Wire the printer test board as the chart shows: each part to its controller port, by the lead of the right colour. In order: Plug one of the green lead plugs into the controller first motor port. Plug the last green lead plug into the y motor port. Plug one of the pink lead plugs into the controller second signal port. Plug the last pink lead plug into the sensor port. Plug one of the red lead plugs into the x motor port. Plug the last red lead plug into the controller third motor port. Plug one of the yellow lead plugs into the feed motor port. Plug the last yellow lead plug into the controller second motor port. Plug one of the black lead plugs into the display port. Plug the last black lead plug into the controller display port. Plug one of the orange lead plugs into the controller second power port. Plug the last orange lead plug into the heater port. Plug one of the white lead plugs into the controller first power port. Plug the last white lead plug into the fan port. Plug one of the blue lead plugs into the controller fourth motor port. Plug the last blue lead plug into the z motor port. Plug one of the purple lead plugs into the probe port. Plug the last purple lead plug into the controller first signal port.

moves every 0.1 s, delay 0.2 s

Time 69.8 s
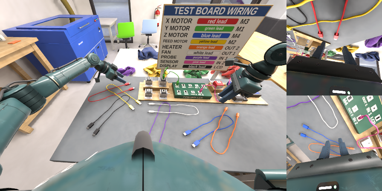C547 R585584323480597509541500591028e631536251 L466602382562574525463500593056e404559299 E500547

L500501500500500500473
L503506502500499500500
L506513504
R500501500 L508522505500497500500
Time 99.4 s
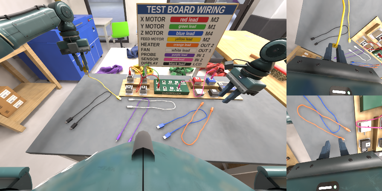C547 R587584323484599500505500600028e630534255 L421559359501600494597500524015e395522295 E500547

R500500500500500499500 L489446514527523502500e480484476
R500500500500500498500 L494444512528523499500e480490477
L498442510527522497500e482496478
R500500500 L499442509526522495500e484499481
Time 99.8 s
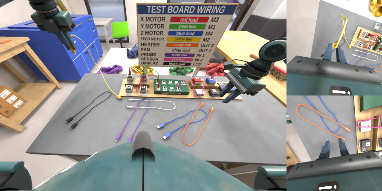C547 R587584323486599501505500600028e630534255 L416536366503594535599500490015e386516285 E500547

R501500500500499499500 L501441509526522492500e486503483
L502443507525522490500e490504489
R500501500500500499500 L508447502524523488500e491507490
L518453497524523486500e491510492
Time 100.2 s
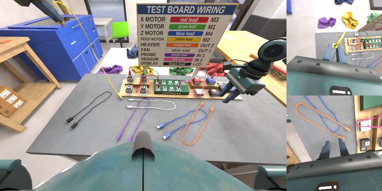C547 R587584323487599500504500600028e630534256 L417510369529572563591500458015e381516278 E500547

R500500500500500499500 L533464489523522483500e489517492
R501500500 L545474480521522481500
R501500500499500498500 L551480475519523480500
L551482473517522480500
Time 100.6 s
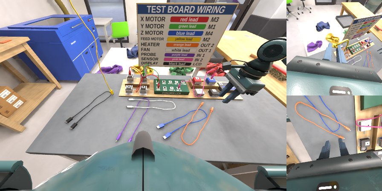C547 R587584323488599500504500600028e630534256 L427494366561541568574500433015e376523275 E500547

L542486477512518482500
L530490483508514486500
L516495491504508493500e500506501
L506499497e500500500
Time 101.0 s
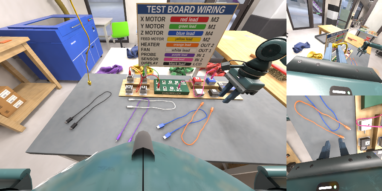C547 R588584323490599500504501600028e629534257 L446487355585507552552500415015e375532275 E500547

hold
hold
hold
hold
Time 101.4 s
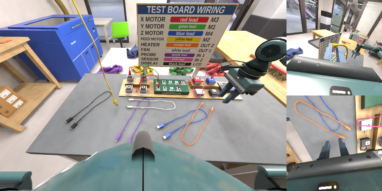C547 R588584323490599500504501600028e629534257 L449486354588503548548500412015e375532275 E500547

B500500503
B497499514
B494498531
B492497545
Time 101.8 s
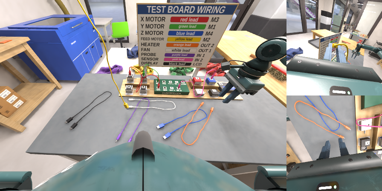C547 R588584323490599500504501600028e629534257 L449486354588503548548500412015e375532274 E500547

B492496549
B493497542
B496498525
hold
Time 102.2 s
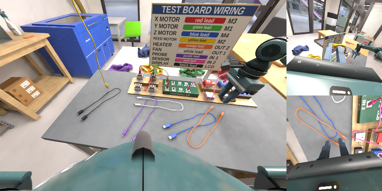C547 R588584323490599500504501600028e629534258 L449486354588503548548500412015e375532273 E500547

hold
hold
hold
L499500500
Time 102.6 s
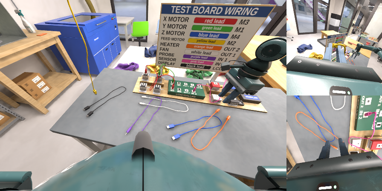C547 R588584323490599500504501600028e629534256 L449486354588503548548500412015e375532275 E500547

hold
hold
hold
hold
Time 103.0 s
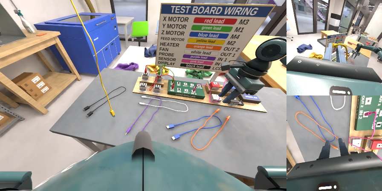C547 R588584323490599500504501600028e629534257 L449486354588503548548500412015e375532275 E500547

hold
hold
L509501496499501501500
R500500500501500500500 L520502491498503503500
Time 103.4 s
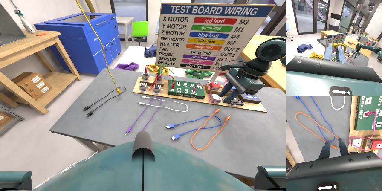C547 R588584323490599500504501600028e629534257 L449486354588503548548500412015e375532275 E500547

L537504484497506506500
L551506478496509508500
L559507475496510509500e516483518
R500500500500500499500 L561507473496510510500e519479519
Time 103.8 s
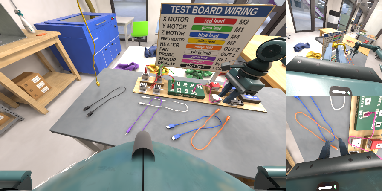C547 R588584323490599501504500600028e630534256 L461488349590510542542500409015e379529280 E500547

L561507472497510511500e524479522
L561508472497510510500e529480524
L561508473497510510500e533478523
L560507473498510511500e538476522
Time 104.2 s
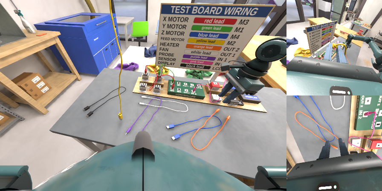C547 R588584323491600501504500600028e630534256 L491492335592529525526500403015e389520289 E500547

R500500499 L560507473498510511500e543475521
L560507473498510510500e546476518
R501500500500500499500 L559508473499510510500e551477515
R500500500 L560508473499510511500e556478512
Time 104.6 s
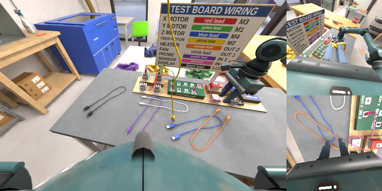C547 R588584322491600501504500600028e630534256 L514495325590543512513500401015e408510298 E500547

R500500500 L560507474500510511500e560479508
L556508474500510511500e560483503
L539516479501510511500e546492501
R500500499 L517525486501510510500e526501502
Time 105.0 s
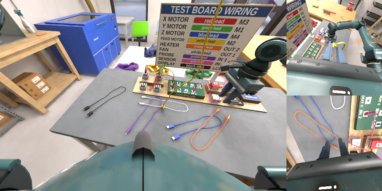C547 R588584322492600501504500600028e630534256 L540498314582557498497500400015e434501302 E500547

R499499500500500499500 L487534496501510510500e499511506
R499499500 L463540503502510510500e479518508
L448535508502510511500e468518506
L441524509502510511500e466513501
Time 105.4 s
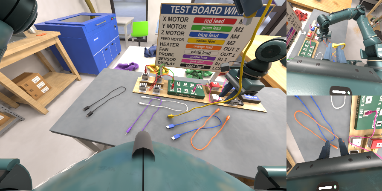C547 R588584322492600501504500600028e629534257 L543510309570570487482500402015e435505304 E500547

L436514509503510511500e465508497
L433510510504510512500e466506494
R500500499500500499500 L431507512504510512500e468505492
L432507512504511511500e468505490
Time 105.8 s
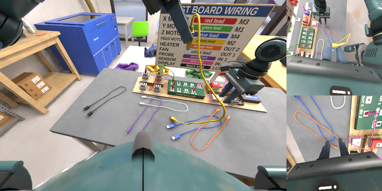C547 R588584322492600501504500600028e629534256 L517520313556581481468501405015e420509303 E500547

L432507512504511511500e469505489
L434511511505510511500e471506489
L440521510506510511500e472511489
L447534509506510510500e473517490
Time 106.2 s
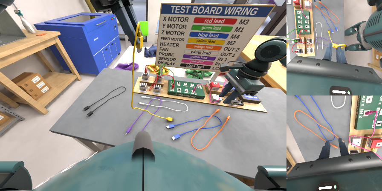C547 R588584322493600501504500600028e630534256 L487524318540589479453500412015e406512299 E500547

R501500500500500499500 L455545508506510510500e474521490
L460553508507510510500e475522489
L463556508507510509500e476524488
L464555507507511508500e477525487
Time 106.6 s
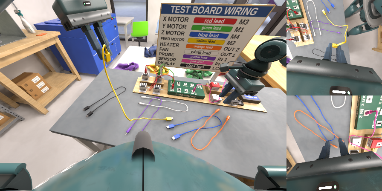C547 R588584322494600501504500600028e630534256 L465540322523596483440500420015e395521294 E500547

L463555507508511508500e477524484
L463556508508510508500e477521481
L464556508508510508500
R500500499500500499500 L466553507509510508500
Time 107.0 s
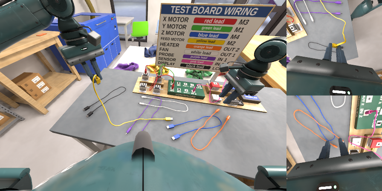C547 R588584322494600501504500600028e630534257 L447568325507599493427500432015e384531287 E500547

L472543506508508506500
L480530504505506504500
L490516503
L497505501
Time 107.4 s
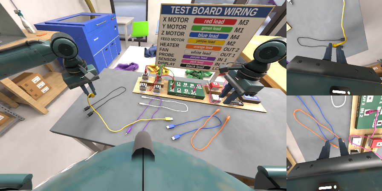C547 R588584322495600501504500600028e630534257 L436587328498600502419500441015e378539280 E500547

hold
hold
R492502499499500499500 L500500502501500500500
R481504497499499498500 L499500505
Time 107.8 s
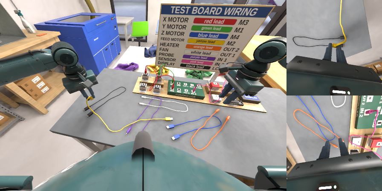C547 R588584322495600501504500600028e629534257 L434589328497600503419500442015e378539279 E500547

R465507494500498496500 L498501508
R451510491500497495500 L498502510
R443512489500497494500 L498503511
R442512490500497494500e475494545 L497503512
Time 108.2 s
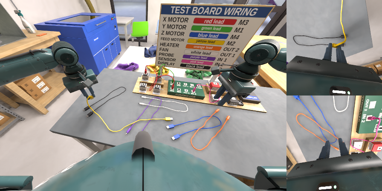C547 R577587320499600500503500600028e626533265 L434589331497600504419500442015e378540281 E500547

R441512490500496494500e467492549 L497503512500501500500
R441512489500496494500 L498503512
R441512489500497494500 L498503513e504499505
R443512490500497494500 L497502512e504497505
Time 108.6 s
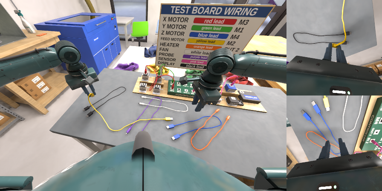C547 R551591315509600500497500600028e612530287 L432590336498600504418500443015e380540283 E500547

R453510492500498495500 L498502510
R467507494500498497500 L499502507
R483503497
R495501499
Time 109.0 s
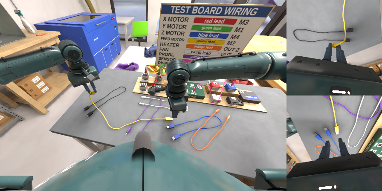C547 R528596311518598501493501600028e591531302 L432592341498600504418500443015e382540285 E500547

hold
L499500500
B501501501
B504505507
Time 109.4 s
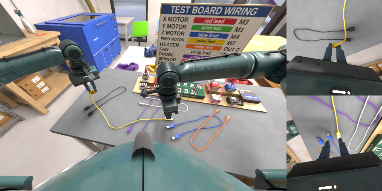C547 R525597310518598501492501600028e590531303 L432592341498600504418500443015e382540285 E500547

B509511517
B512515523
B509512518
hold
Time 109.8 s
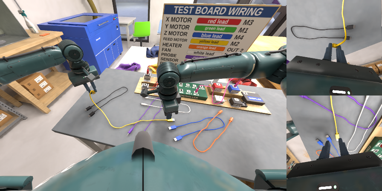C547 R525597311518598501492501600028e588531305 L431591341497600504418500443015e380540284 E500547

hold
hold
L500500501
hold
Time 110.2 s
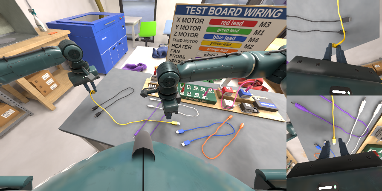C547 R525597311518598501492501600028e590531303 L431591341498600504418500443015e381540285 E500547

hold
hold
hold
R500500500501501497500 L504499501
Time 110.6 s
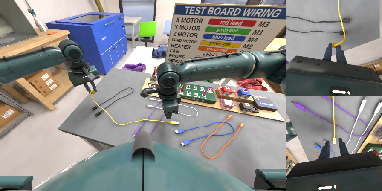C547 R526597311518598501492501600028e590531303 L431592341498600504418500443015e382540285 E500547

R501500501501502493500 L508498503
R501500501501502491500 L510498504500499500500
R501500501501502491500 L511498504
R501500500500501494500 L507498502
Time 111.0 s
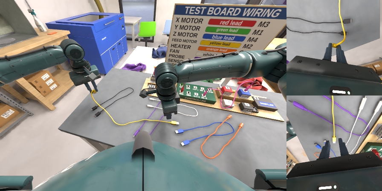C547 R526597311524597501494500600028e586530305 L434591342498600504418500443015e384540287 E500547

hold
hold
hold
B499498496
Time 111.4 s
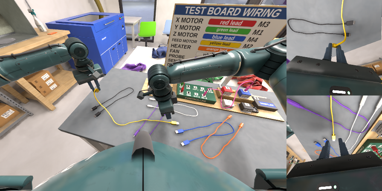C547 R526597311531595501496500600028e583530306 L436590343498600504418500442015e385539288 E500547

B496495488
L501500500 B494492481
B495493484
hold
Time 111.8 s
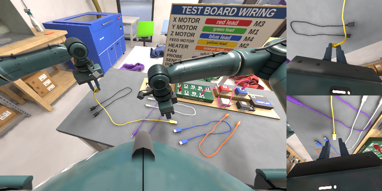C547 R526597311531595501496500600028e582530307 L436590343498600504418500442015e384540287 E500547

hold
hold
hold
hold
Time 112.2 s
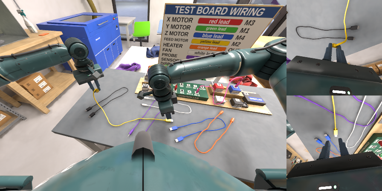C547 R526597311531595501496500600028e583530306 L436591343498600504418500442015e385539288 E500547

hold
hold
R500500500500501496528
R500501501500502491500
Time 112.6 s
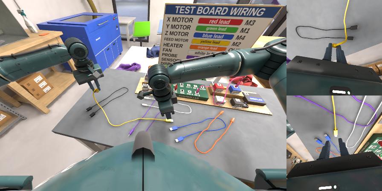C547 R526597311531595501496500600028e583530306 L436591343498600504418500442015e385539288 E500547

R499502502501503483500e465487509
R499502502500505477500e447480509
R499503501500506474500e439482506
R499505501499506475500e439490502
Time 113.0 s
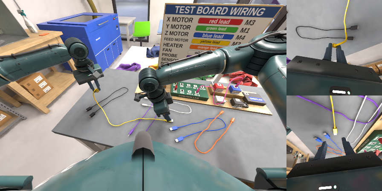C547 R526598311552585499501500600056e568525309 L436590343497600504418500442015e385539288 E500547

R500507501499504480500e453500500
R500508500500502487500e471509500
R500506500500501494500e488510501
hold
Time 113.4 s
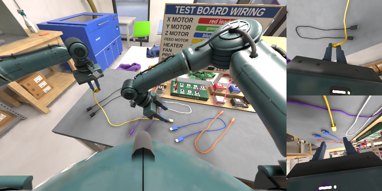C547 R526601312575566494508500600056e548524310 L436590343498600504418500442015e385539288 E500547

R500500500500500500500
hold
R501501500500500500472
R504507501
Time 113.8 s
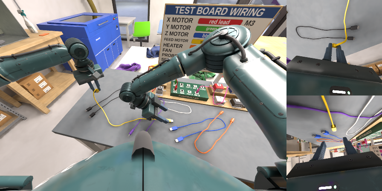C547 R526601312576564494508500600056e547526310 L436591343498600504418500442015e385540288 E500547

R507514502
R509522502500501500500
R509527502500502500500
R506523501
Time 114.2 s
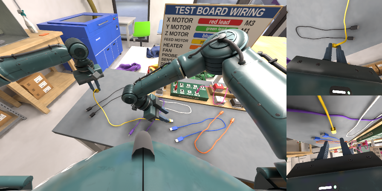C547 R528607312576564493509500600028e548529311 L436591343498600504418500442015e385540288 E500547

R503515500500501500472
R501507500
hold
hold
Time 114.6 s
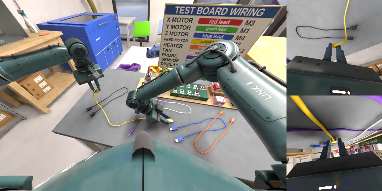C547 R530615313576564492511500599016e548535311 L436591343498600504418500442015e385540288 E500547

hold
hold
R499493501500500501500 L505492501499498499500
R499483503500500502500 L513483502497496499500
R501468506501500507500e519471498 L524471503496494497500
